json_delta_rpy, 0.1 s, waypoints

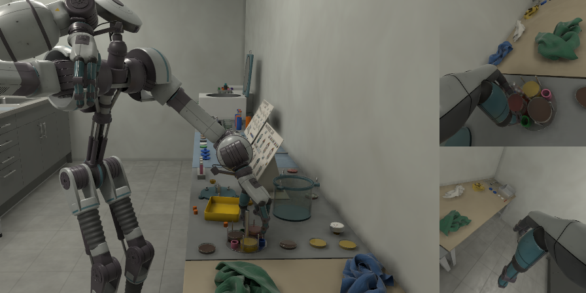R 460 -386 1298, -1 1 -100, 75 -66 -1, 119, tips 21 -14 152, 30 130 154, 6 130 155. L 736 26 853, 1 0 -100, -99 11 -1, 34, tips 21 -20 153, 22 -93 155, 9 -56 79. Base. Camera 1354 -996 1417, -58 78 -24, 80 60 1

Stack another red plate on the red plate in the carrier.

{"right": {"position": {"x": -0.1, "y": -0.3, "z": 0.2}, "rotation": {"roll": 0.0, "pitch": 0.0, "yaw": 0.1}, "thumb": {"thumb_x": -0.1, "thumb_y": 0.1, "thumb_z": 0.0}, "index": {"index_x": 0.0, "index_y": -0.1, "index_z": 0.0}, "middle": {"middle_x": -0.1, "middle_y": -0.1, "middle_z": 0.0}}, "left": {"position": {"x": 0.8, "y": 0.2, "z": -2.9}, "rotation": {"roll": -0.1, "pitch": -0.2, "yaw": 0.0}, "grip": 0.15, "thumb": {"thumb_x": 0.0, "thumb_y": -5.1, "thumb_z": 0.0}, "index": {"index_x": 1.1, "index_y": 4.9, "index_z": -0.1}, "middle": {"middle_x": 0.0, "middle_y": 0.0, "middle_z": 1.0}}, "base": {"forward": 0.0, "left": -0.1, "turn_left": 0.0}}
